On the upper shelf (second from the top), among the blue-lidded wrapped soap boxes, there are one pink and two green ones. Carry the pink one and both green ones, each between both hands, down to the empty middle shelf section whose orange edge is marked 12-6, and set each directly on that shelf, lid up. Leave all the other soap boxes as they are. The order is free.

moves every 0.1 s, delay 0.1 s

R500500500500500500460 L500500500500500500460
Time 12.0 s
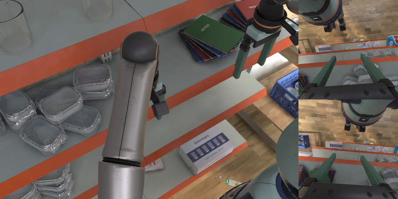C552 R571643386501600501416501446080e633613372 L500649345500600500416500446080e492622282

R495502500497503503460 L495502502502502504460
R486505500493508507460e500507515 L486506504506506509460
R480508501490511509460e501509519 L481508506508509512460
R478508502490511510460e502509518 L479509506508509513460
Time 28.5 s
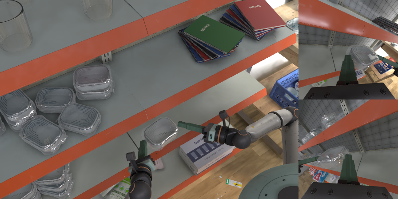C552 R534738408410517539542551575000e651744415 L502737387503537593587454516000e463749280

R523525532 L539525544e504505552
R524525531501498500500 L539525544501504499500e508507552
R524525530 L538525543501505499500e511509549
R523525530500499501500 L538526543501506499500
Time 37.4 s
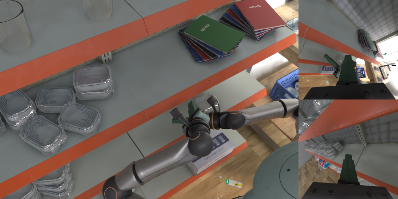C552 R527738411408533521537552577000e651722415 L539694397504544590556425535000e480707328

R500480500e500479500 L499480500e500480500
R500481500e500480500 L500481500e499480500
R500485500e500483499 L500485500e499483499
R500489500e500488500 L500490500e499487499
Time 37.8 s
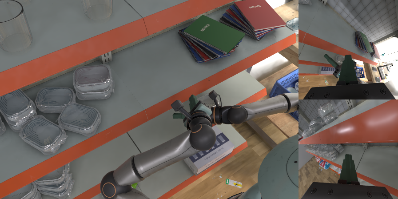C552 R527730411408533521537552577000e651714415 L539686397504544590556425535000e480698328

L500496500
hold
hold
hold
hold
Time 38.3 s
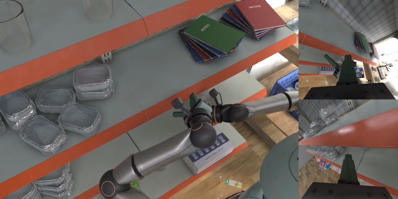C552 R527729411408533521537552577000e651712415 L539685397504544590556425535000e479697327

R494495491500499499500 L489495492499499499500
R488490481500498499500 L476490484498498498500
R483485474500497498500 L465487480
R483483474500498497500 L459487480498499500500
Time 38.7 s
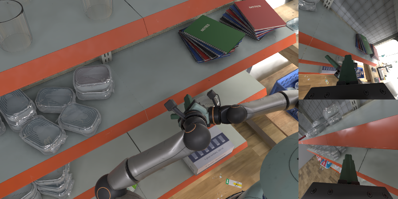C552 R522726404408535519535551578000e645710417 L531681392503546589554424537000e475697321

R483480476500499497500 L453487481498499501500
R485479479500499497500 L451489484498500502500
R486477484500500497500 L449491488498501504500
R485476488500501497500 L448493492499502505500
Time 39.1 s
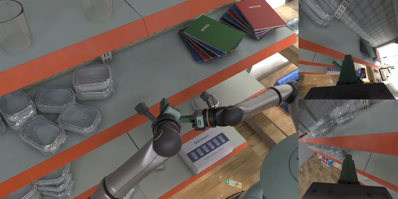C552 R516717395410539518537549579000e632702418 L510676384502548587556427539000e467700306

R485475493501502497500 L447495496500504507500
R484475499501503497500 L447496499500505508500
R482473506501503497500 L446498504500506510500
R480473512501504497500 L447500508500506511500
